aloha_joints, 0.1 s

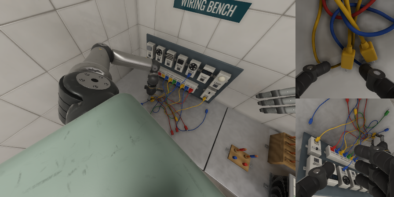R joints 131 41 -108 110 -58 36 22, 503 -73 1298, 5 44 -89, -87 46 18, 27, tips 0 -23 145, 23 21 146, 0 21 146, -23 21 146. L joints 54 66 -80 104 -74 -23 159, 414 402 874, -1 9 -100, -82 -56 -4, 38, tips 0 29 145, 23 -103 129, 0 -27 147, -23 -103 129. Torso joints 859. Base. Camera 99 55 1572, 35 42 -84, 77 -64 0
[0.948, 1.157, -1.395, 1.809, -1.291, -0.396, 2.769, 0.30, 0.000, 0.029, 0.145, 0.023, -0.103, 0.129, 0.000, -0.027, 0.147, -0.023, -0.103, 0.129, 2.280, 0.710, -1.888, 1.915, -1.008, 0.633, 0.392, 0.21, 0.000, -0.023, 0.145, 0.023, 0.021, 0.146, 0.000, 0.021, 0.146, -0.023, 0.021, 0.146, 0.859, 0.000, 0.000, 0.000]

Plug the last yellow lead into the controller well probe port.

[0.955, 1.140, -1.392, 1.804, -1.306, -0.397, 2.782, 0.27, 0.000, 0.025, 0.145, 0.023, -0.102, 0.130, 0.000, -0.024, 0.147, -0.023, -0.102, 0.129, 2.280, 0.710, -1.888, 1.915, -1.008, 0.633, 0.393, 0.21, 0.000, -0.023, 0.144, 0.023, 0.022, 0.146, 0.000, 0.022, 0.146, -0.023, 0.022, 0.146, 0.859, 0.000, 0.000, 0.000]
